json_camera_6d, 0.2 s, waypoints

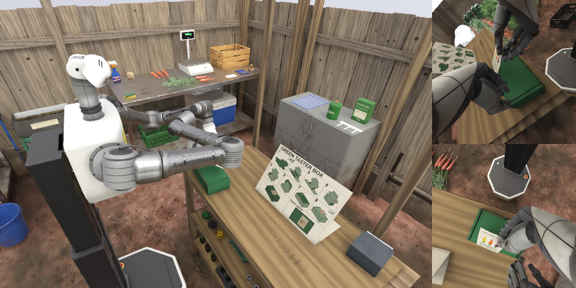R -51 67 1264, 76 45 47, -61 75 27, 0, tips 17 43 134, 24 56 136, 6 55 134, -11 52 131. L -44 23 1380, -6 74 66, -43 -62 66, 16, tips 16 -34 134, 25 -67 135, 7 -67 135, -12 -67 131. Base. Camera 1822, 0 -82 -57
{"right": {"position": [-0.051, 0.067, 1.264], "rotation": [0.230, 0.493, -0.839, -0.610, 0.745, 0.270], "gripper": 0.000, "thumb": [0.017, 0.043, 0.134], "index": [0.024, 0.056, 0.136], "middle": [0.006, 0.055, 0.134], "ring": [-0.011, 0.052, 0.131]}, "left": {"position": [-0.044, 0.023, 1.380], "rotation": [-0.901, 0.244, -0.358, -0.428, -0.622, 0.656], "gripper": 0.016, "thumb": [0.016, -0.034, 0.134], "index": [0.025, -0.067, 0.135], "middle": [0.007, -0.067, 0.135], "ring": [-0.012, -0.067, 0.131]}, "base": [0.000, 0.000, 0.000]}

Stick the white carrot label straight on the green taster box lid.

{"right": {"position": [-0.058, 0.063, 1.270], "rotation": [0.263, 0.488, -0.833, -0.607, 0.754, 0.250], "gripper": 0.000, "thumb": [0.012, 0.056, 0.130], "index": [0.024, 0.052, 0.134], "middle": [0.006, 0.049, 0.132], "ring": [-0.011, 0.052, 0.131]}, "left": {"position": [-0.044, 0.023, 1.380], "rotation": [-0.901, 0.244, -0.358, -0.428, -0.622, 0.656], "gripper": 0.016, "thumb": [0.016, -0.034, 0.134], "index": [0.025, -0.067, 0.135], "middle": [0.007, -0.067, 0.135], "ring": [-0.012, -0.067, 0.132]}, "base": [0.000, 0.000, 0.000]}
